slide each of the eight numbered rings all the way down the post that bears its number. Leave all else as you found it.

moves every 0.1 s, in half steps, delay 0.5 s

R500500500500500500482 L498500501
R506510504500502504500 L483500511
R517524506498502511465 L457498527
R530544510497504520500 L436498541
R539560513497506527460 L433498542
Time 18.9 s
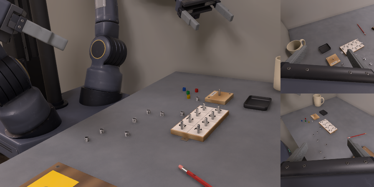C520 R463524392581555521532490406110e369477441 L554527464540547422409510459110e469477554

R546570515497508531464 L432500541
R548574514496508534461 L434500540
R545574513495508532500 L453500528
R545576513495508532472 L479500512
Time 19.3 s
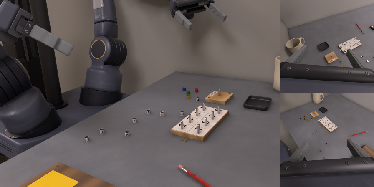C520 R466529393576562519531491405093e371477439 L546527469541547422409511459110e460479558

R545580513496508534500
R544580514496508534500
R538576511497508531500
R533574509496508529500
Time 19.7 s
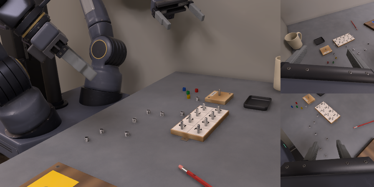C520 R476545396560579513527495404039e379475429 L533527477541547422409511459110e443485562

R526564507497508525500
R518550504497506520500 L499500503
R507530502498504511500
R501512502
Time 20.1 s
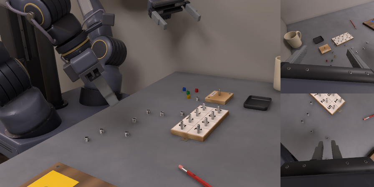C520 R486562399540591508523499403021e394476413 L533527477541547422409511459110e443486562

hold
R498498501500500500500
hold
hold
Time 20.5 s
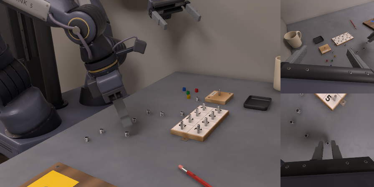C520 R490573400526596505519500402021e407479406 L533528477540547422409510459110e442486562

hold
L498498501
R498498501
L498496501
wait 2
R498500501
R498512501
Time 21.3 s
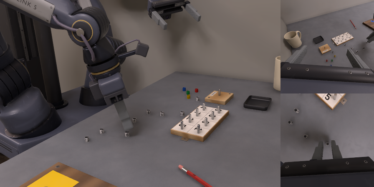C520 R490573400526597505518500402021e407479406 L533527477540547422409510459110e442486562

R500524500500500500495
R500524500 L498500501
R500516500
R498508501
hold
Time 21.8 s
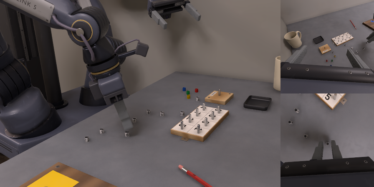C520 R490573400526597505518500402021e407479406 L533527477540547422409511459110e442486562

hold
R498500501500500500490
hold
hold
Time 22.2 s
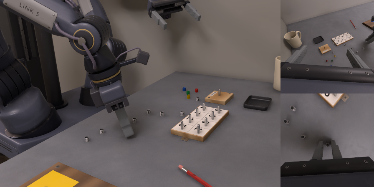C520 R490578400526597505518500402020e409480405 L533527477540547422409510459110e442486562

hold
R498496501500500500497
R498476501
R505452502
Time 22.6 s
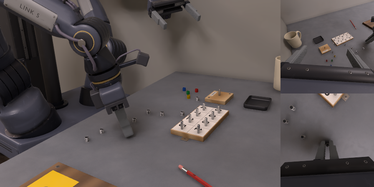C520 R490578400526596505518500402009e409480405 L533527477540547422409510459110e442486562

R529438508500496500500
R556438518500490500500
R583462527500486500500
R600486533500486500500
R610498536500484500500
R611498535500484500500
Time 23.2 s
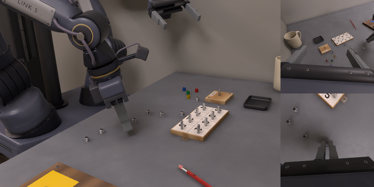C520 R491572400526597505519500402009e408479406 L533527477540547422409511459110e442486562

R609498534499484498500e600542494
R607500535499484498500e596548500
R604504533499484498500e595550509
R595506531499486498500e590550517
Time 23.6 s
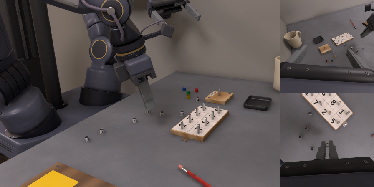C520 R507565405525597507527500404009e419481404 L533527477541547422409511459110e442486562

R569516523499490498500
R537522512
R515514505499498498500
R504504500
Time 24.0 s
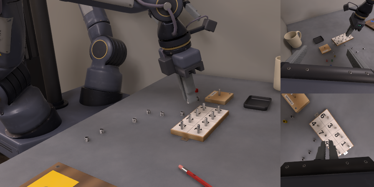C520 R531565412523597510539500408009e441490404 L533527477541547422409511459110e442486562

hold
hold
hold
hold
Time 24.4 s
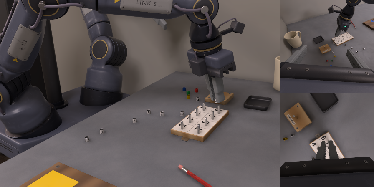C520 R546569418523597512545500411009e456499407 L533527478540547422409510459110e442486562

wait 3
R497500499
R497504497
R497510499
R498512501
R496516501
R497520499
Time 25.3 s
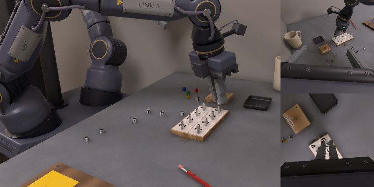C520 R547569418523597512546500411009e456499407 L533527478540547422409510459110e442486562

R497518499
R498514501
hold
hold
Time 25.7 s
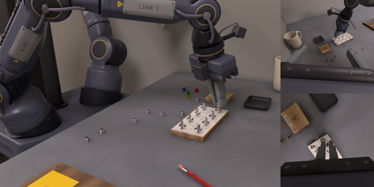C520 R547571417523597512546500411009e456500407 L533527478540547422409510459110e442486562

hold
R497498499500500500513
hold
hold
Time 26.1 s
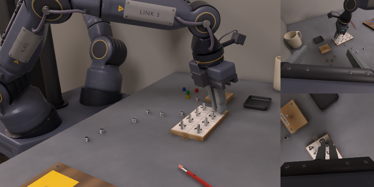C520 R547575417523597512546500411009e457501406 L533527478540547422409510459110e442486562

hold
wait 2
R498490501
R499472503
R495456515500494500500
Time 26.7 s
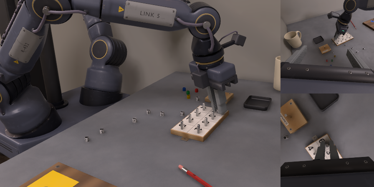C520 R547575417523597512546500411019e457501406 L533527478540547422409510459110e442486562

R487448539500482500500
R484458559500474500500
R480478572500468500500
R479494576500466500500e500496506
R478500579502466499500
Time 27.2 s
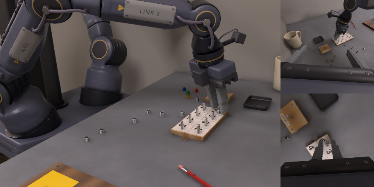C520 R547572418523597512546500411022e456499407 L533527477540547422409510459110e442486562

R479510574502468499493
R480524572500468500500
R486534552500476500500
R492536529500488500500
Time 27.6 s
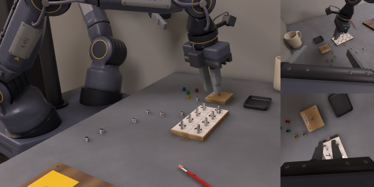C520 R543565431520597516563500423022e455497410 L533527478540547422409510459110e442486562

R495526508
R496512501
hold
hold
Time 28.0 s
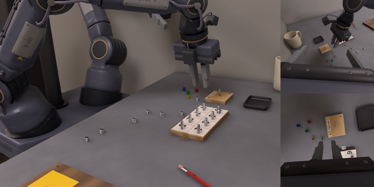C520 R539569446516597520580500439018e457497412 L533527478540547422409510459110e442486562

hold
hold
hold
R498510501
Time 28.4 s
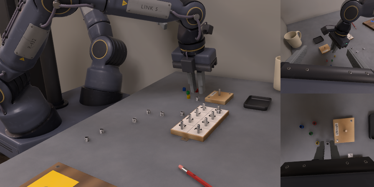C520 R539574448515597521581500442015e458498412 L533527478540547422409510459110e442486562

R498522501
R498524501
R497516499
R497508499
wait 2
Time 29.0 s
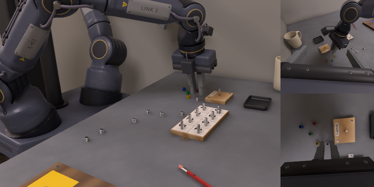C520 R539576448515597521581500441015e458499412 L533527478540547422409510459110e442486562

R498498501500498500492
hold
hold
hold
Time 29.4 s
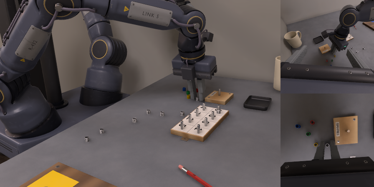C520 R539579448515597521581500441015e459499412 L533527478540547422409510459110e442486562

hold
hold
R498494501500500500497
R498476501500500500497
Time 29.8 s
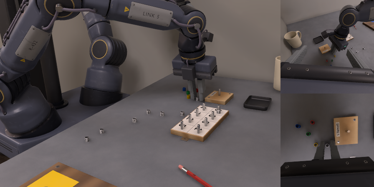C520 R539579448515597521582500442009e459500412 L533527478540547422409510459110e442486562

R497456497500502500497
R497440475500510500500e480486493
R499436451500520500500
R501458429500528500500
R502482414500534500500
R502496408500536500500
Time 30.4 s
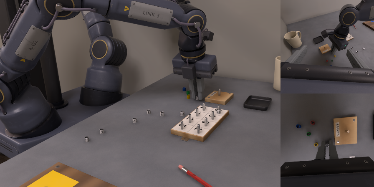C520 R539575448515597521582500442009e458498412 L533527478540547422409510459110e442486562

R503498405500538500500
R502502408500536500500
R502508414499534498500
R500516438499526498500
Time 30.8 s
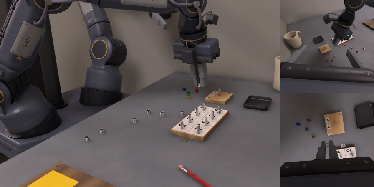C520 R540565436518597518571500430009e453495409 L533527478540547422409510459110e442486562

R499522462500516500500
R497516482
hold
R498498501497500499500
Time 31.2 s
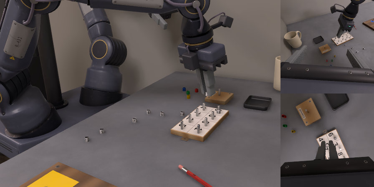C520 R541566416522597513549501413009e450496405 L533527478540547422409510459110e442486562

hold
hold
R500502500
R501506502
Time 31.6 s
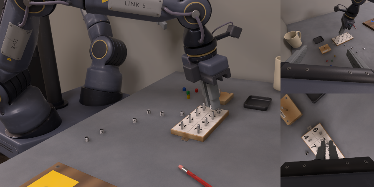C520 R541569409523597511540501408009e450497403 L533527477540547422409510459110e442486562

R499510503
R498512501
R497516499e503510490
R497520499
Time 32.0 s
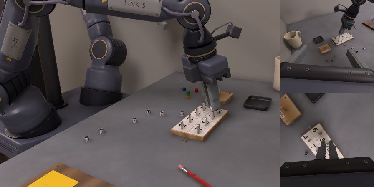C520 R541569409524597510540500408009e450496404 L533527478540547422409510459110e442486562

R498516501
R498512501
R498508501
hold
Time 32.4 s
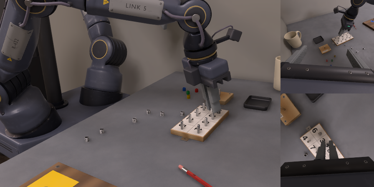C520 R541572409524597510540499408009e451498403 L533527478540547422409510459110e442486562

hold
hold
R498498501500500500513
hold
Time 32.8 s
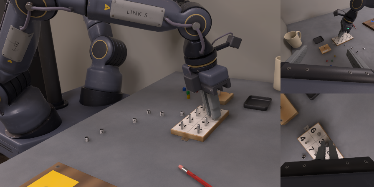C520 R541575409524597510540500408009e451499402 L533527478540547422409510459110e442486562

hold
hold
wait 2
R496486500
R496464501
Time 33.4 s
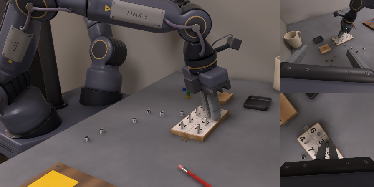C520 R541576409524597510540500408016e451499402 L533527477540547422409510459110e442486562

R479450512
R449450528500496500500
R420462543502494499500
R406482550502494499500
R404504551501492502500e427460504
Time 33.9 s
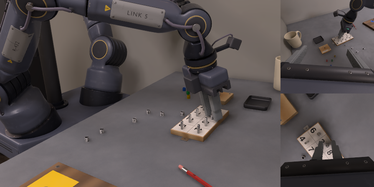C520 R541574409524597510540500408022e451498403 L533527477540547422409510459110e442486562

R409522549501492502500e438470504
R432534536e460482502
R461538521500498500500
R486532508
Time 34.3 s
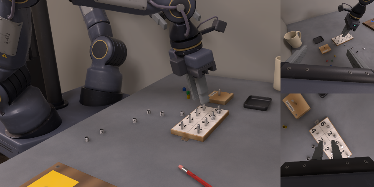C520 R529565416524596511543500410022e437487405 L533527478540547422409510460110e442486562

R496516501
hold
hold
hold
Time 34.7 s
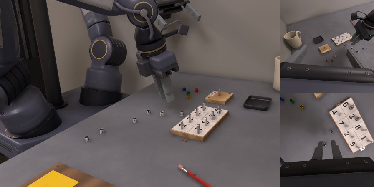C520 R513570425523597512546500411022e428483405 L533527478540547422409510460110e442486562

hold
R498500501
R501500502
hold
hold
